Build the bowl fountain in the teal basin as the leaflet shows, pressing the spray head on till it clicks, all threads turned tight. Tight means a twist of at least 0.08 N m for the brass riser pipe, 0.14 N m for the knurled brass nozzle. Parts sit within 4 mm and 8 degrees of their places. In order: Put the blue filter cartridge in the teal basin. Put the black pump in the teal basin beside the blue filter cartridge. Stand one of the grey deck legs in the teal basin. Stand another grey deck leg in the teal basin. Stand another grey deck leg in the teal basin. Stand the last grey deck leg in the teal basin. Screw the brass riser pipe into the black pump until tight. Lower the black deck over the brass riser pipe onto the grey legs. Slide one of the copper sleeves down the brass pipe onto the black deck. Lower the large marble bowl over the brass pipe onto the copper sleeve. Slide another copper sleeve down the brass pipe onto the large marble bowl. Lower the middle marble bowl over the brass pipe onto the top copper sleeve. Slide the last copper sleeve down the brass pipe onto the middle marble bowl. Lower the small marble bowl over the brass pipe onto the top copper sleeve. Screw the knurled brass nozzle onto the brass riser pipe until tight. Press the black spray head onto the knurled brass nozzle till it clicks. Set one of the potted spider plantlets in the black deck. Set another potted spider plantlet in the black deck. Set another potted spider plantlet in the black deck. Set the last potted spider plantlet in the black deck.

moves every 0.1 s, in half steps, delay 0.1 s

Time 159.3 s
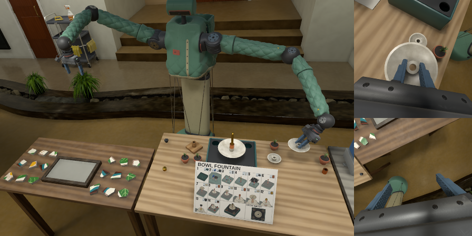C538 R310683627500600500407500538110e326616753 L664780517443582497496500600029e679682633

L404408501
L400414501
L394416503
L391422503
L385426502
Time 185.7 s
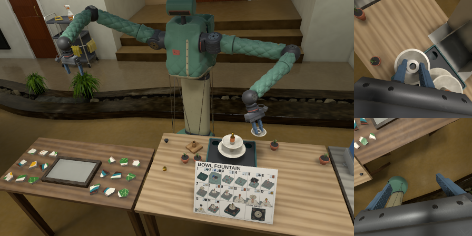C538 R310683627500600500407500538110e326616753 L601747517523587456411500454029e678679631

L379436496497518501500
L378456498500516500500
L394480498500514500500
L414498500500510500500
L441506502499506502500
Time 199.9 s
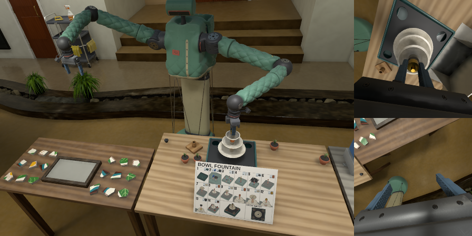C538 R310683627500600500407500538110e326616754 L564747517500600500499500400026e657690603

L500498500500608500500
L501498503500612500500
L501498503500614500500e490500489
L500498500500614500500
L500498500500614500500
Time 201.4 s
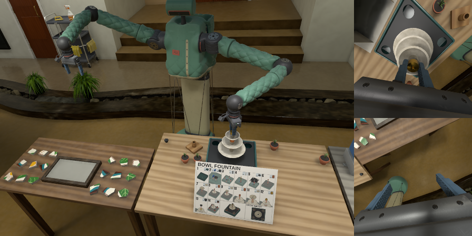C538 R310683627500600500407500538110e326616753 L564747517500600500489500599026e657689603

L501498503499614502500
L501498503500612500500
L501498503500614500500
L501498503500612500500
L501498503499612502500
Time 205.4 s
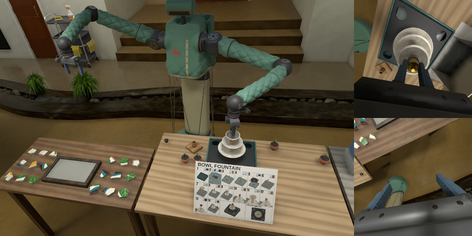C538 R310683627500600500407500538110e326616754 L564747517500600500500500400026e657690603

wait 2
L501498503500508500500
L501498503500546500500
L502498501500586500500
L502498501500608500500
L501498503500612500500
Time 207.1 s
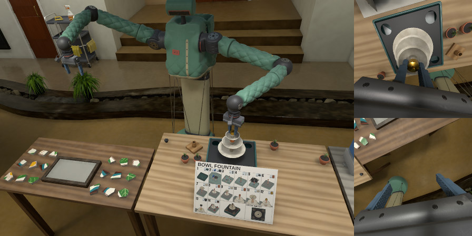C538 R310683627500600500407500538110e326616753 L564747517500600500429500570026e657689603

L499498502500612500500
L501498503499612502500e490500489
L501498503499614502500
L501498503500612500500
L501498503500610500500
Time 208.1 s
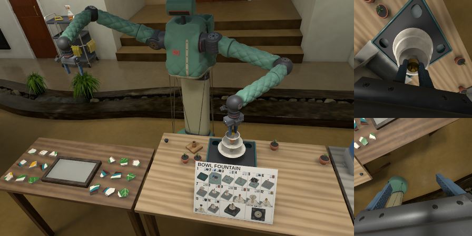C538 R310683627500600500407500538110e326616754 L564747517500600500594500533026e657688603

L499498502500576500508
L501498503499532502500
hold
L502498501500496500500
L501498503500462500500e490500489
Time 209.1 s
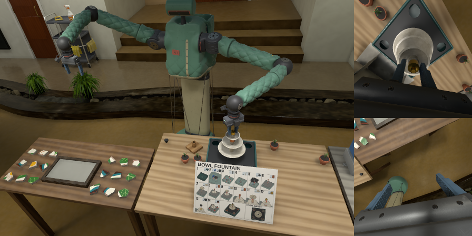C538 R310683627500600500407500538110e326616754 L564747517500600500589500546034e657688603

L501496503499388502500
L501496503500388500500
L501498503500390500500
L501498503500388500500
L502498501500388500500e490500489
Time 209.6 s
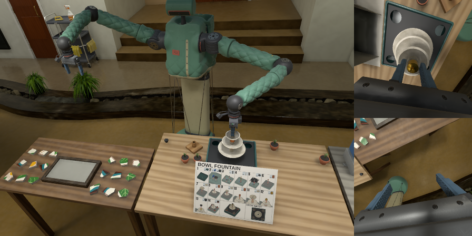C538 R310683627500600500407500538110e326616754 L564747517500600500508500600034e657689603

L502496501500390500500
L501496503500388500500
L500498504500390500500
L501498503500386500500
L502498501500388500500
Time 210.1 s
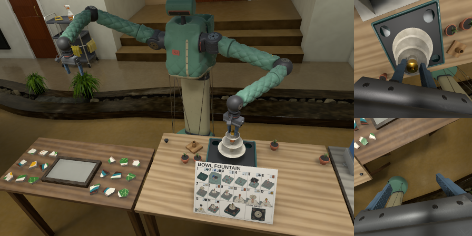C538 R310683627500600500407500538110e326616754 L564747517500600500419500559034e657689603

L502498501500388500500
L499496502498388499500e490502489
L501496503498388499500
L501496503500388500500
L501498503500388500500
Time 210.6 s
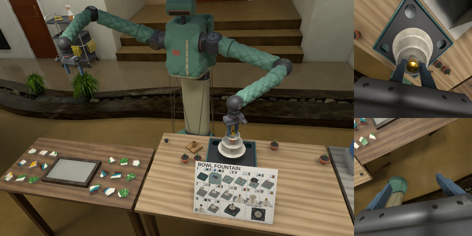C538 R310683627500600500407500538110e326616754 L564747517500600500407500463034e657689603

L501498503500390500500
L501498503500388500500e488504488
L501498503500388500485
L502496501500416500500
L501498503500462500500
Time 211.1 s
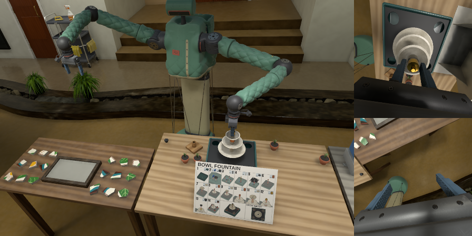C538 R310683627500600500407500538110e326616754 L564747517500600500483500401027e657690603

L501498503500490500500
L501498503500500500492
hold
hold
L501498503500544500500
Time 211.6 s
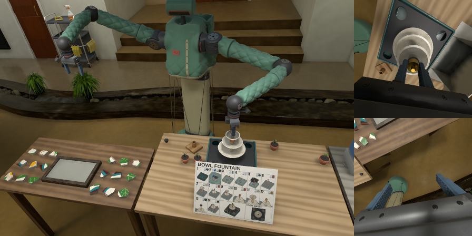C538 R310683627500600500407500538110e326616754 L564747517500600500500500400026e657690603

L501498503500590500500
L501498503500612500500
L501498503500610500500e490498489
L502498501500612500500
L502498501500612500500
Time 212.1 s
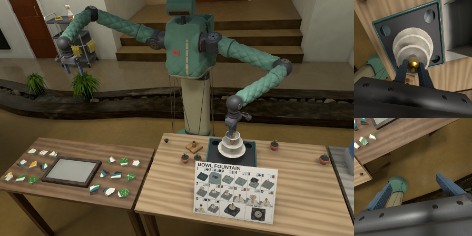C538 R310683627500600500407500538110e326616754 L564747517500600500427500432026e657690603

L501498503500610500500
L501498503500610500500
L499498502500614500500
L499498502500614500500e492498490
L501498503500614500500
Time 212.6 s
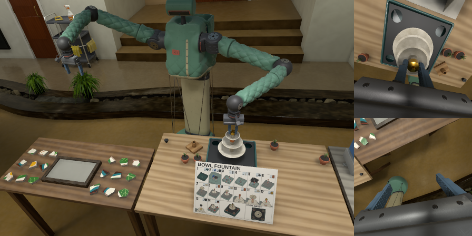C538 R310683627500600500407500538110e326616753 L564747517500600500403500525026e657690603

L502498501499612502500
L500498500500610500500
L499498502500612500500
L499498502500612500500
L501498503499610502500e490498489
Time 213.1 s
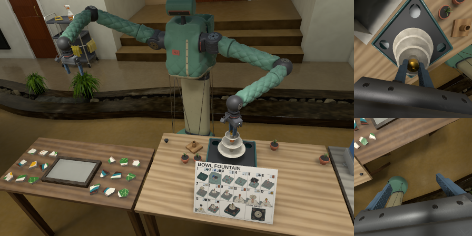C538 R310683627500600500407500538110e326616754 L564747517500600500471500596026e657689603

L501498503500612500500
L501498503500612500500
L501498503500612500500
L501498503500612500500
L501498503500612500500e492496490
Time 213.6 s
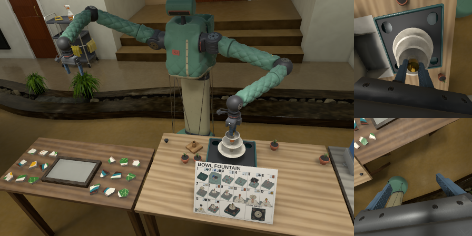C538 R310683627500600500407500538110e326616754 L564747517500600500566500575026e657688603

L499498502500610500500
L499498502500612500500
L501498503500608500510
L501498503499574502508
L501498503499534502500
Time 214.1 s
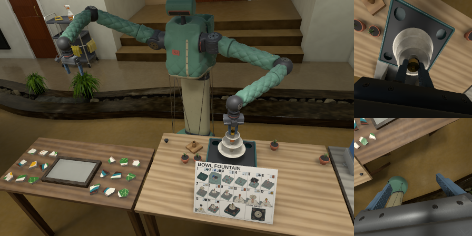C538 R310683627500600500407500538110e326616754 L564747517500600500599500487028e657687603

hold
L502496501500496500500
L502496501500462500500
L501496503500420500500
L501498503500394500500
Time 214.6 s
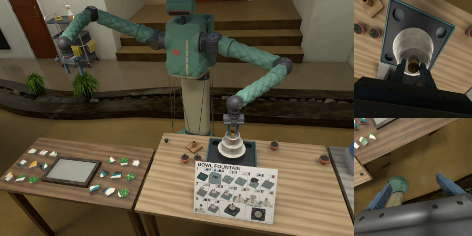C538 R310683627500600500407500538110e326616754 L564747517500600500600500498034e658688603

L501498503500388500500e490500489
L501498503500388500500
L501496503500388500500
L501498503499390502500
L500498500499388502500
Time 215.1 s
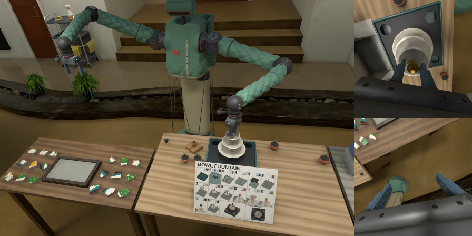C538 R310683627500600500407500538110e326616754 L564747517500600500555500584034e657688603

L502498501500390500500
L501496503500390500500e488504488
L501496503500390500500
L501496503500388500500
L501498503500390500500
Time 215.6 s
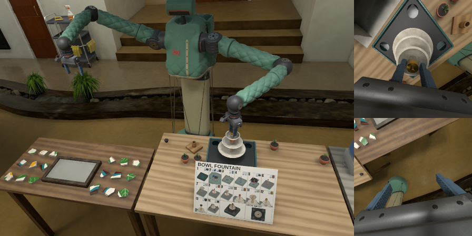C538 R310683627500600500407500538110e326616754 L564747517500600500459500591034e657688603

L501498503500388500500
L501498503500386500500e490502489
L502498501500386500500
L502496501498388499500
L501496503500390500500
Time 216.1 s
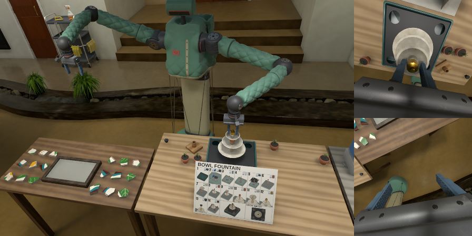C538 R310683627500600500407500538110e326616754 L564748517500600500401500512034e657689603

L499496502500388500500
L501498503500390500500
L501498503500390500500e490502489
L501498503500388500500
L501496503500388500500
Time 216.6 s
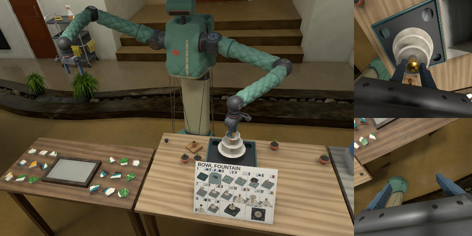C538 R310683627500600500407500538110e326616754 L564748517500600500437500422034e657690603

L501498503500390500485
L502498501500418500500
L501498503500460500500
L501496503500490500500
hold
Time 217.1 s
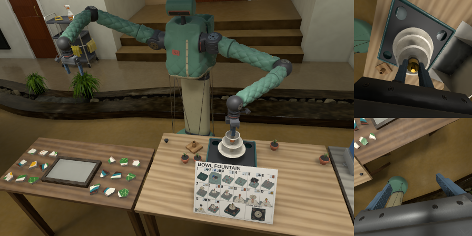C538 R310683627500600500407500538110e326616754 L564748517500600500500500400026e657691603

hold
L501496503500546500491
L501496503500590500500e490498489
L501496503500608500500
L501496503500608500500
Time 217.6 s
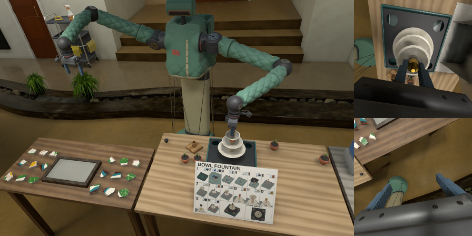C538 R310683627500600500407500538110e326616754 L564748517500600500460500408026e657690603

L501496503500612500500
L500496500500614500500
L500496500500612500500e492498490
L501496503499610502500
L501496503499610502500
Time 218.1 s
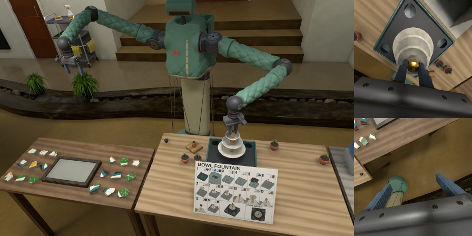C538 R310683627500600500407500538110e326616754 L564748517500600501401500484026e657689603

L499496502499612502500
L499496502499612502500
L499496502499612502500
L501496503499610502500e490498489
L501496503500610500500
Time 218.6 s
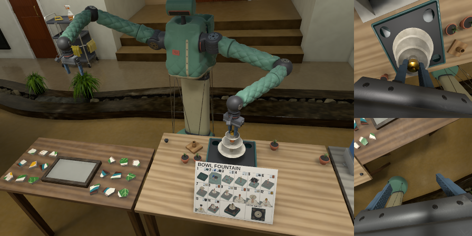C538 R310683627500600500407500538110e326616754 L564748517500600500434500575026e657689603

L501496503500612500500
L499496502500612500500
L499496502500610500500
L499498502500612500500e492496490
L501498503499612502500
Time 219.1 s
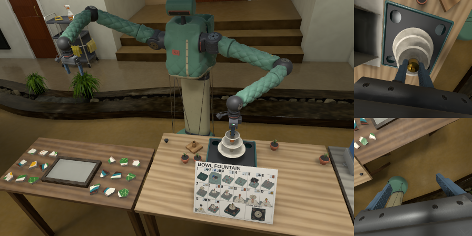C538 R310683627500600500407500538110e326616754 L564748517500600500529500596026e657689603

L501498503499610502500
L499496502500610500500
L499496502500612500500
L501498503500610500500
L501498503499598502500
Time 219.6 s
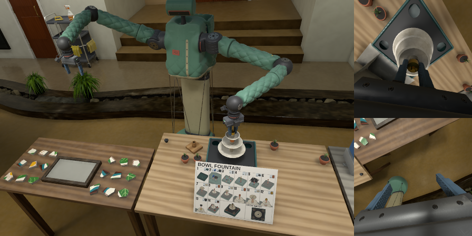C538 R310683627500600500407500538110e326616754 L564748517500600500596500527026e657688603

L501496503500578500500
L501496503500546500500
L501496503500520500500
hold
hold
